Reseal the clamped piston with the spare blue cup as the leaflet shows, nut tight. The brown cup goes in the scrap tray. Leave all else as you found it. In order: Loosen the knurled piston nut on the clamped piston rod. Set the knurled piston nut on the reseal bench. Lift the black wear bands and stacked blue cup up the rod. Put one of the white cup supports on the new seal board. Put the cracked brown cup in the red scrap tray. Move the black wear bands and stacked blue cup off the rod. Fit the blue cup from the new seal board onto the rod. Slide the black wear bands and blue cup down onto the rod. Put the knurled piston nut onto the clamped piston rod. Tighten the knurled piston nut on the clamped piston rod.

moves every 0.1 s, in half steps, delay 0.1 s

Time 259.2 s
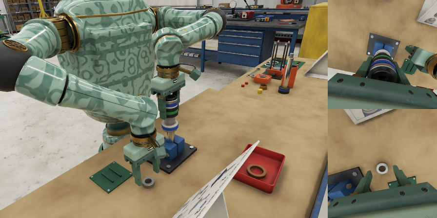C527 R483622374500600500431500427060e428527350 L500586408500600500437500422056e543523466

R498518501 L498528501
L498526501
L500514503
R500500500
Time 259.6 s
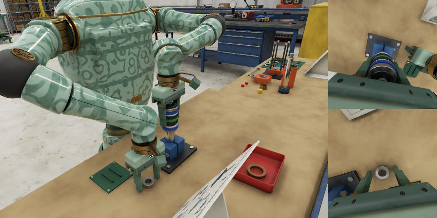C527 R483626374500600500431500428060e428528351 L500591408500600500437500422056e543526465

L500498500
hold
L498498501
hold
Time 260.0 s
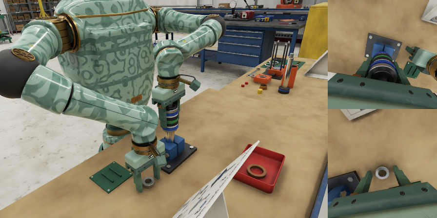C527 R483626374500600500431500428060e429529351 L500592408500600500437500422056e543527466

hold
R498498501500500500460 L498500501500500500519
R498498501500500500460
R500498500500500500460
R500500500500500500490
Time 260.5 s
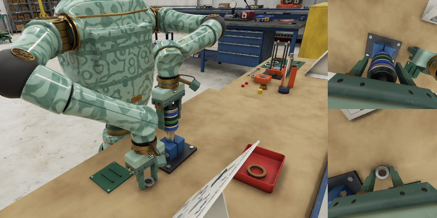C527 R483626374500600500431500428037e428529351 L500592408500600500437500422075e543527466

R500498500500500500490 L501494502
R498498501500500500490 L501466502
R500494500 L500432500
R500466503 L497408500
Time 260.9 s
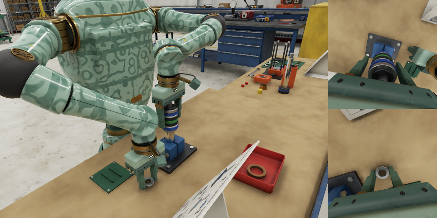C527 R483626374500600500431500428037e428528351 L500587408500600500437500422075e543521466

R500434503 L501400504e499434506
R500410503500496500500 L511404522e511438522
R498400501500494500500 L524418544e528448544
R500396503501494502500 L540450567
